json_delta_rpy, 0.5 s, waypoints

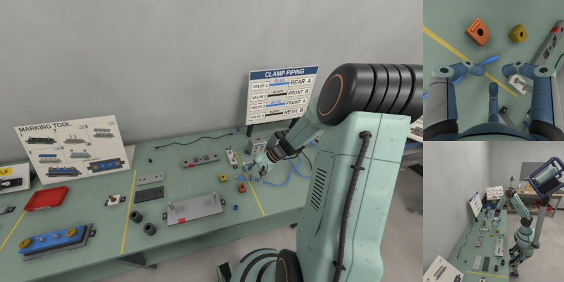R 383 -88 54, 16 53 -84, 94 17 29, 34, tips 0 -25 132, 22 12 133, -22 13 133. Base. Head -15 45. Camera 49 189 673, 68 -18 -71, -26 -97 0

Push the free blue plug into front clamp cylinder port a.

{"arm": {"position": {"x": 0.1, "y": 11.6, "z": -16.9}, "rotation": {"roll": 0.0, "pitch": 0.3, "yaw": -0.9}, "grip": 0.19, "thumb": {"thumb_x": 0.0, "thumb_y": 3.0, "thumb_z": -2.0}, "index": {"index_x": -5.0, "index_y": -3.0, "index_z": -3.0}, "middle": {"middle_x": 5.0, "middle_y": -3.0, "middle_z": -3.0}}, "base": {"forward": 0.1, "left": 0.0, "turn_left": 0.0}, "head": {"pan": 0.5, "tilt": -0.8}}
